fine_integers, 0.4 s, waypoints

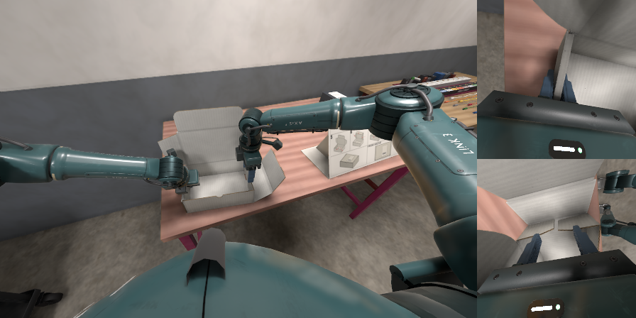R 478 -100 85, 1 0 -100, -100 -5 -1, 63. L 490 132 30, 44 3 -90, 3 -100 -2, 13. Base. Head -8 45. Camera 105 -11 530, 70 -10 -70, -14 -99 0
47762,-9956,8537,-22707,21586,-64,6289,49043,13157,3023,-30386,-459,-6997,1267,0,0,0,-1399,7864

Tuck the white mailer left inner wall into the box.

47956,-10038,8185,-22743,21670,50,6290,49206,13127,620,-30047,-437,-6944,2174,6,-3,0,-1393,7863
